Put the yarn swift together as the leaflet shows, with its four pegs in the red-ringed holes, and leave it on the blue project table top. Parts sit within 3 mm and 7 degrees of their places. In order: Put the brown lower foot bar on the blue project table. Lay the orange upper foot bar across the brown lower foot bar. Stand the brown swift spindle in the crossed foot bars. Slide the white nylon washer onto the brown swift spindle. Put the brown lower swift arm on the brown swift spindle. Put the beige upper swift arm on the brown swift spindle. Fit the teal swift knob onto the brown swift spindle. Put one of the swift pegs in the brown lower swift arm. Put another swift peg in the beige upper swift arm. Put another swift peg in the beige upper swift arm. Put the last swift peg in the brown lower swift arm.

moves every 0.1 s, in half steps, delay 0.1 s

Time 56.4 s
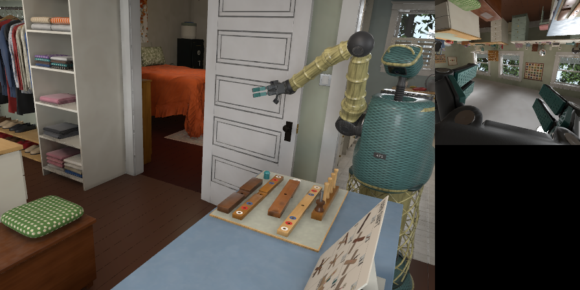C518 R559570709421506439558475422112e664502661

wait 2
R498502499
R493506499500502497500e500498503
R488512498500504494500e502496507
R486516498498506493500e503494508
R483520499498508490500e502494510
R479524497498508487500e501492511
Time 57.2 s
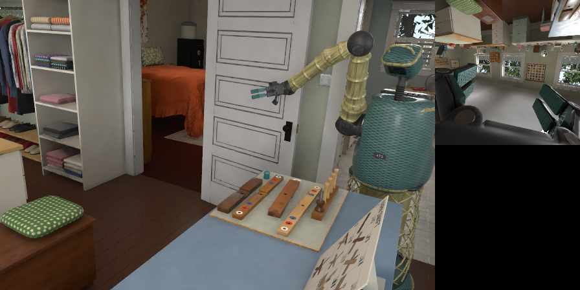C518 R556573709419509442554472420112e664501663

R474528496499510486500e502492513
R474534494497510485500e505490515
R474536491497512482500e506490518
R472540489497514482500e506488518
R472542487498514480500e506488521
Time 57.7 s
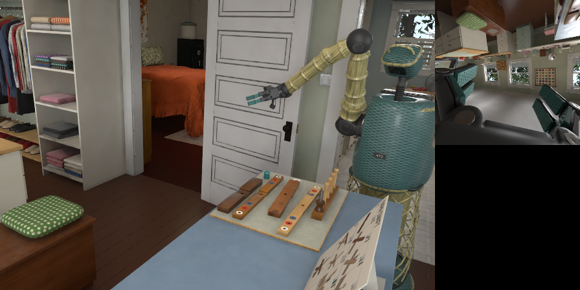C518 R549582707416520450541463417112e664498668

R473544485498516477500e507488522
R476546482498516477500e507486522
R480548477497518476500e508486525
R482548474498518475500e509486526
R488546471498518475500e511484530
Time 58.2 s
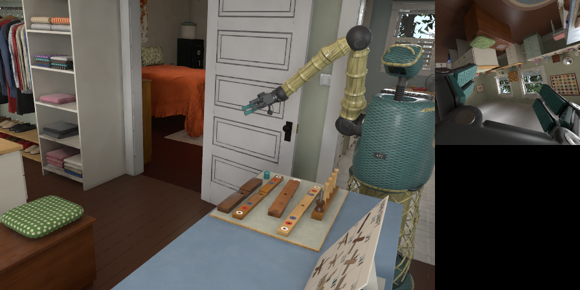C518 R541595702415536462519453414112e665494675

R493546468498518475500e510484532
R497544463500518476500e511484533
R502540457501516474500e511484533
R510536448504514474500e511482536
R515530426508508478500e510482538
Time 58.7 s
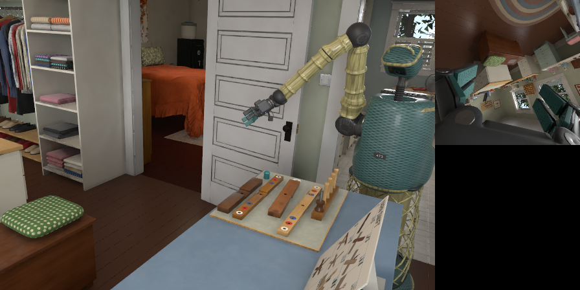C518 R540608692421556475493451413112e668490683

R517526396513496482500e506486536
R518524374513486485500e496492533
R523522362510484485500e484494531
R529522362504486483500
R536520365501488480500
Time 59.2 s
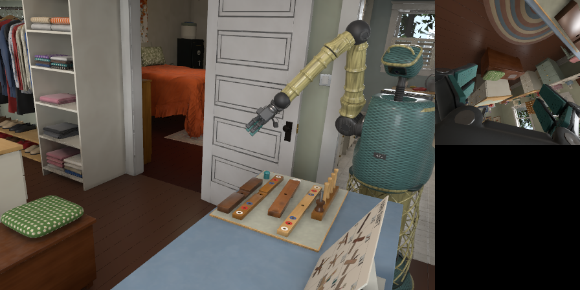C518 R546615660432570477491462408112e666489689

R545516367501490480500
R554510372498490480500
R563502377497490482500e464500530
R566494385497490482500e468500525
R570488394498488480500e469502527
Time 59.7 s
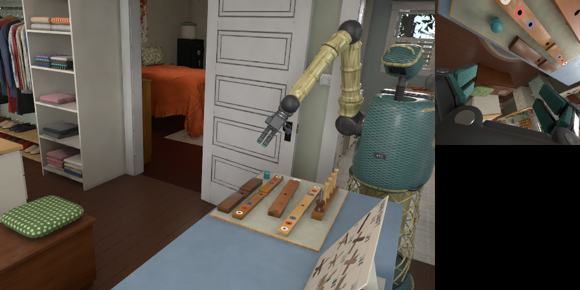C518 R560618625448581473492464407112e659489694

R572484404498490480500e468502528
R570480415497490482500e469502527
R568478424497492485500e469504524
R563480435497494485500e468506520
R557484446499496483500
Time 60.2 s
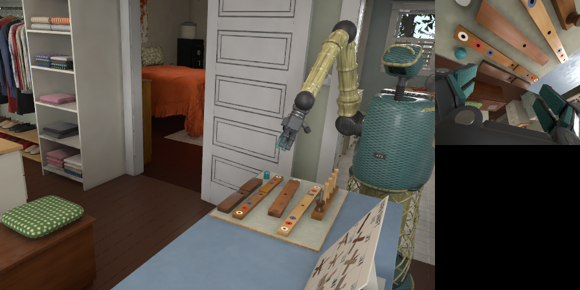C518 R580613600464588469494465407112e653490698

R549488455499498483500
R541492464499500486500e467510511
R535494472500500487500
R525494480501500490500
R517496486498500493500
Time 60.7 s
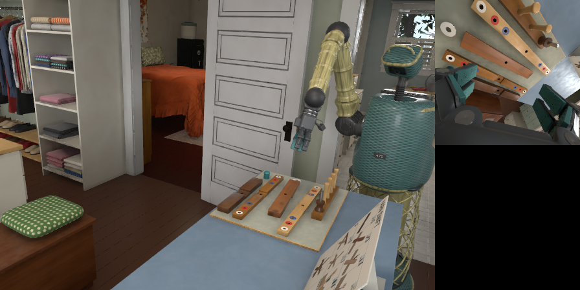C518 R592610590476592470490467406112e647492699

R512498492500500494500
R505500497
hold
hold
hold
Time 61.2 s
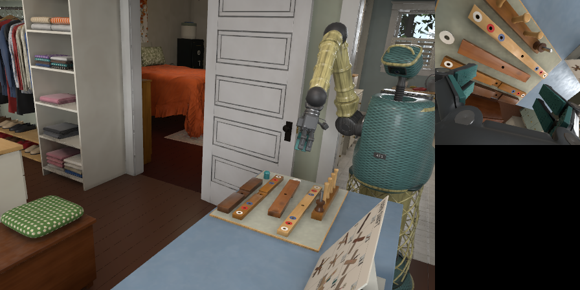C518 R594610588479593470489467406112e646492700

B500500499
B500500493
B500500484
B501500474
R499498504 B501500464
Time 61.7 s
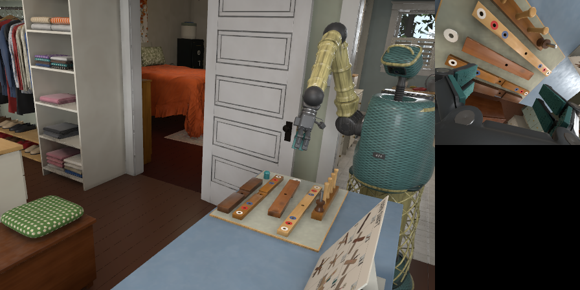C518 R589610595477593471485467407112e645492704

R498500503 B501500456
B501500449
R500500500500502500500 B501500441
B501500435
R501498503 B501500430
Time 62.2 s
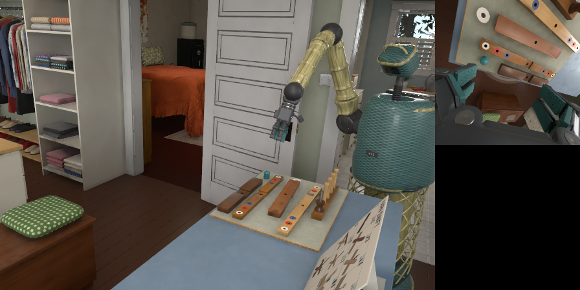C518 R568610630472593476465467412112e647492725

B501500426
B501500423
B501500421
B502500420
B502500422
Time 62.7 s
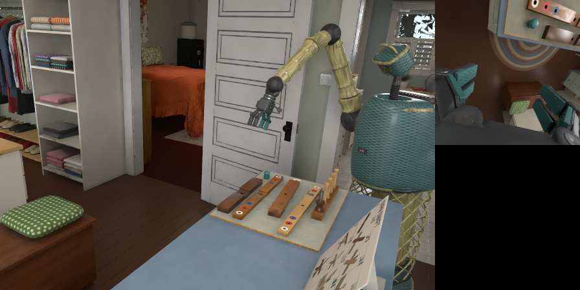C518 R553610686466593485441467427112e656492753

B501500424
B501500426
B501500430
B501500435
B501500441
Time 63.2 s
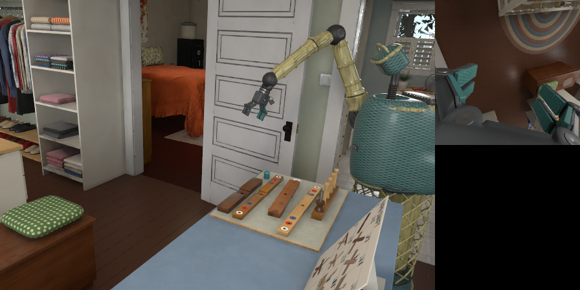C518 R554610740463593495423467446112e671492776

R500500498 B501500449
B501500456
R499500496 B501500465
B501500474
B500500484
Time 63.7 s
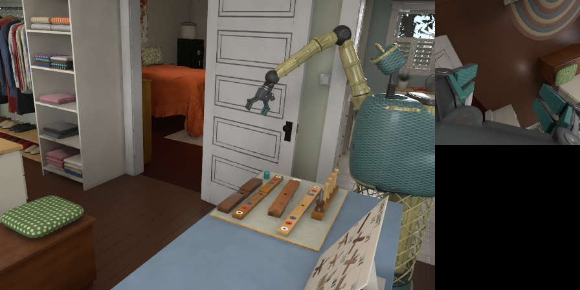C518 R561610769463593501415467458112e682492787

R499500496 B500500493
B503500497
B510500497
B517500494
R496502501500498500500 B524500491
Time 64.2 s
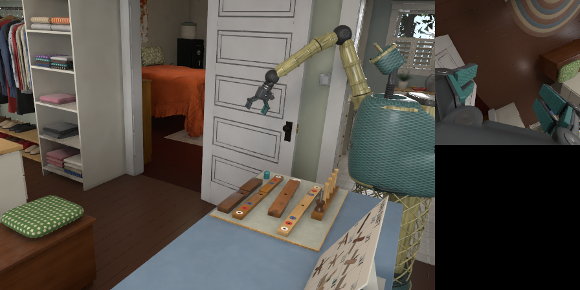C518 R559610773463593502415467460112e680492788

B531500488
R499500498500500500500 B538499484
B544499481
B550499481
B556499479
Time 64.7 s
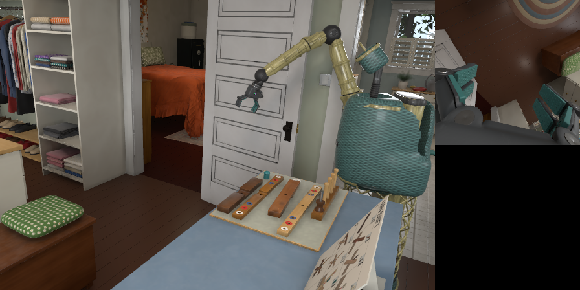C518 R542609787463593504413466465112e664492795

R499502503 B560499477
R499502503 B563499476
B566498474
B569498472
B570498474
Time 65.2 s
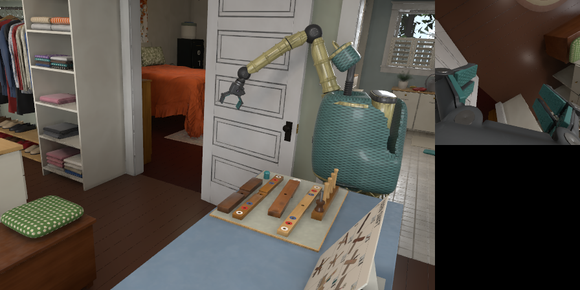C518 R515610812463593508410466474112e638492808

B571498473
B570498473
B570498473
B568498474
B565498475
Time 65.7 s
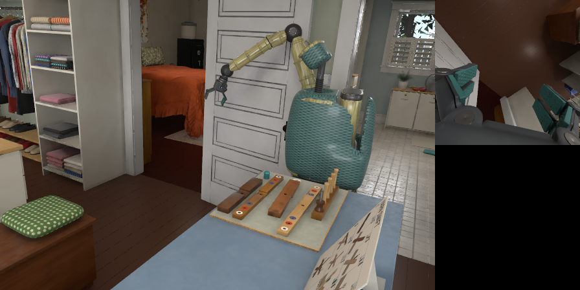C518 R489610842465593512407467484112e611492825

B562499477
B558499479
B553499479
B547499481
R500498497 B541499483
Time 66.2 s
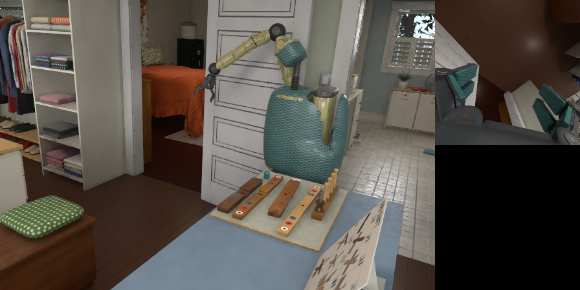C518 R471610868466593515406467491112e591492840

B536499487
R500498497 B529499490
B521500492
B514500495
B507500497
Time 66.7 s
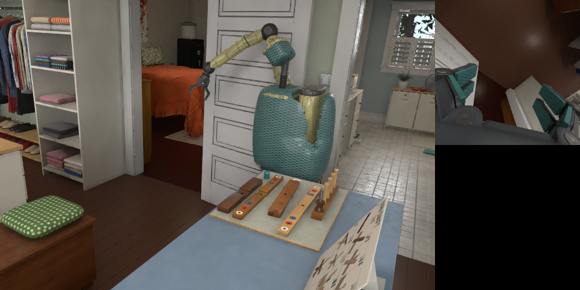C518 R463610880466593516406467495112e582492848

B503500501
B505500506
B509500512
B513500518
B517500525
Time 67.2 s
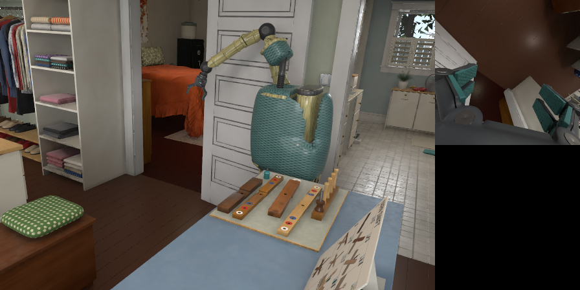C518 R455610877466593515406466492112e574492849

R498500497 B521500532
B525501538
B530501544
B534501548
B537502554
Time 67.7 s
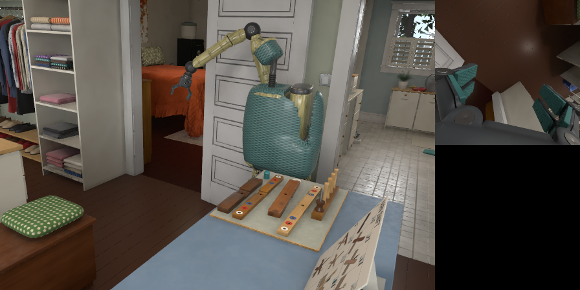C518 R424610859464593509408466478112e546492849

B541502559
R496500496 B544502561
B546503566
B549503571
B552504573
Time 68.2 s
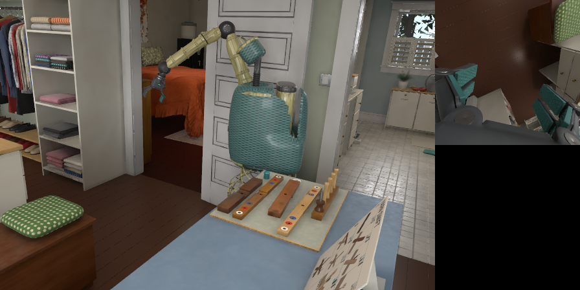C518 R380610820463593500417466456112e501492841

B554504576
B556504577
B557504579
B557505581
B558505582
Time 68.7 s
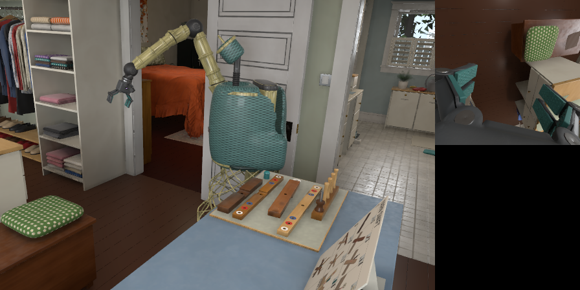C518 R340610759464593489434467433112e449492815

B559505581
B559505582
B558505581
B559505581
R503500497 B557505579
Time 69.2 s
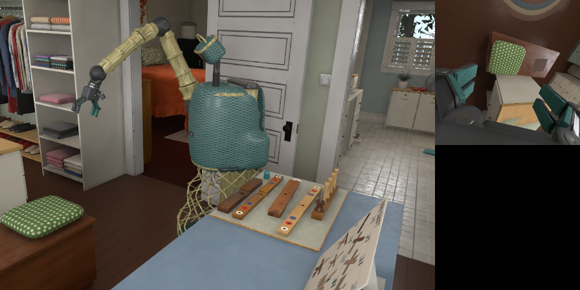C518 R321610685470593478458467415112e406492773

B556505578
B555505576
B552504572
B550504569
R500498503 B548504566
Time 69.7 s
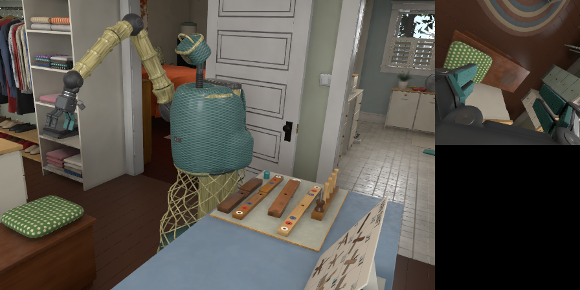C518 R324609616478593470485466407112e381492723

B546503562
B543503559
B539503555
B536503549
B532502542
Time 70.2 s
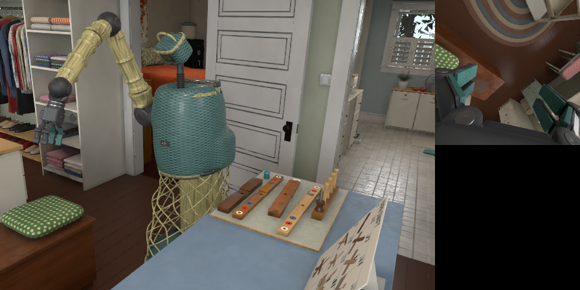C518 R343609563484593466507467406112e380491676

B528502536
B524502529
R468506507 B521502521
B517502515
R517496497 B512502510
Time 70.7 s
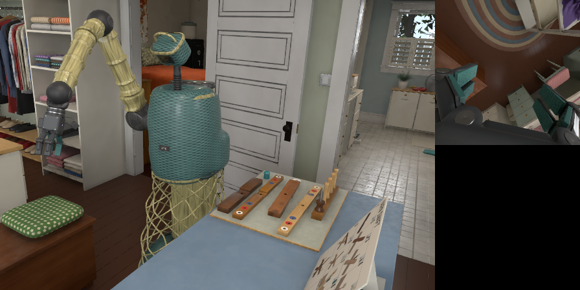C518 R352611536490593465518467407112e375491655

B507502506
hold
B500502505
B500502515
B500502525
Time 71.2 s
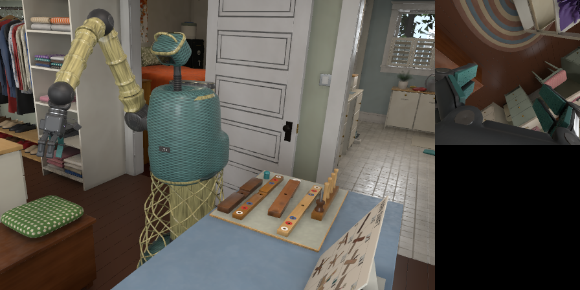C518 R356610532491593464521466408112e376491651

R517498493 B501502535
B503502546
R499506489 B504503553
B504503556
R454530478 B505503561
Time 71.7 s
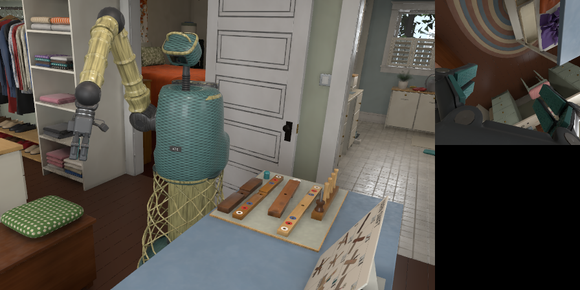C518 R395609514495593463538467414112e380494631

R460508501 B504503565
B503503571
B503503577
B503503580
B504503579
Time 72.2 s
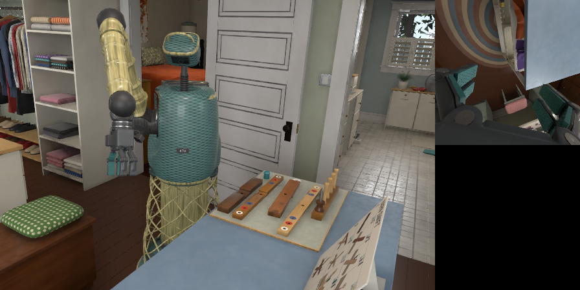C518 R444610498507593464560467427112e399494608

R490496503 B504503578
B503503574
B503503571
R510500499 B504503566
R502500500 B503503560
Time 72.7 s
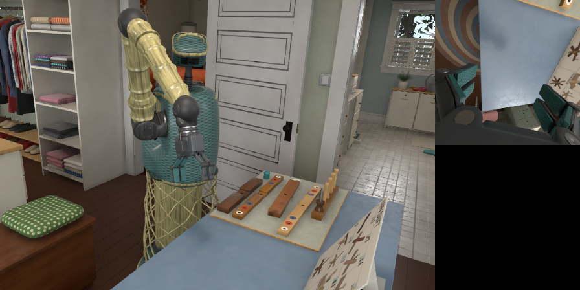C518 R499609499517593467578467447112e425494591

B502503552
R497502497 B502503545
B501503536
R501502498 B500503526
B500503519
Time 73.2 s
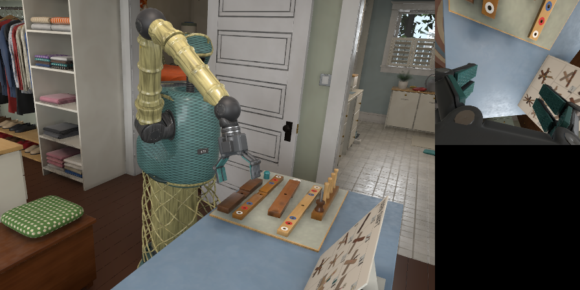C518 R527609506522593470585467460112e441494585

hold
R502504496
hold
hold
hold
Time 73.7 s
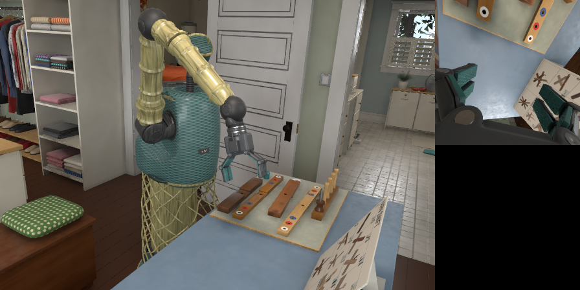C518 R529609506523593470586466461112e442494585

hold
R501510513504500502500 B500500500
R499520532510500502500
R501532555516500503500
R499538575520500504500
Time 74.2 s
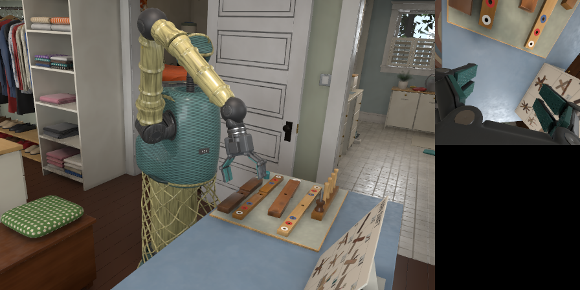C518 R529613513521595477586470458112e441495584

R501540587523500503500
R501544591524500504460
R500548593526498504460
R499548595526498504460
R499546595526500505468
